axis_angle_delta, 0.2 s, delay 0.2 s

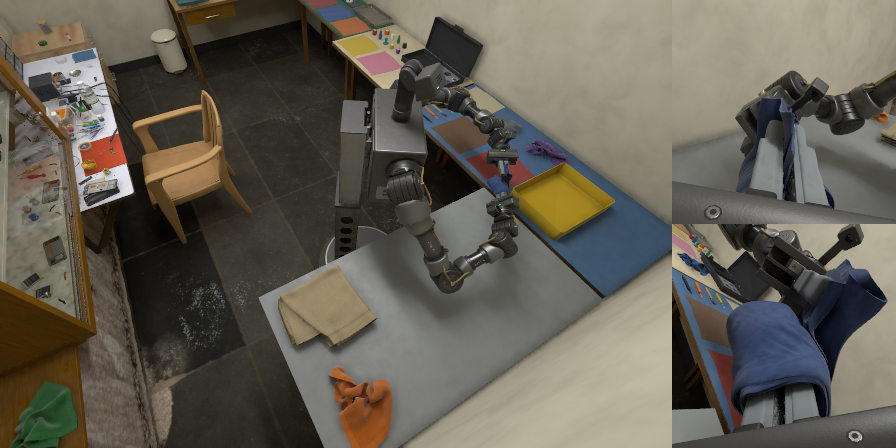R 505 -52 1032, 11 99 7, 56 -12 82, 4. L 501 -31 1088, -12 -99 0, -98 11 -16, 4. Base. Camera -115 -977 2038, -3 56 -83, 100 7 1

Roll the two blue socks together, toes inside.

right position: 0.1 0.0 -0.1; rotation: -0.08 0.74 -0.66 0.4; gripper: 0.4
left position: -1.2 0.2 -1.0; rotation: -0.12 -0.99 -0.03 14.8; gripper: 0.4
base: 0.0 0.0 0.0
